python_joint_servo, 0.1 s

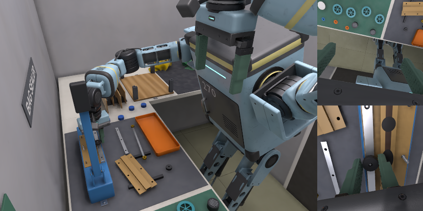R joints 100 22 -88 76 82 -87 -47, 564 -121 924, 0 0 -100, 98 18 0, 27. L joints 170 52 -105 100 134 -115 54, 335 289 1344, 0 0 -100, 0 -100 0, 110. Torso joints 465. Base. Camera 592 634 1529, -31 -79 -53, -93 37 -1
right.servo_j([1.737, 0.390, -1.529, 1.326, 1.426, -1.510, -0.819])
right.gripper.move(0.027)
left.servo_j([2.965, 0.899, -1.831, 1.753, 2.346, -2.015, 0.947])
left.gripper.move(0.110)
torso.move(0.465)
base.move(0.000, 0.000, 0.000)

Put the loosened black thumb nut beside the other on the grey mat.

right.servo_j([1.737, 0.388, -1.528, 1.323, 1.426, -1.510, -0.820])
right.gripper.move(0.000)
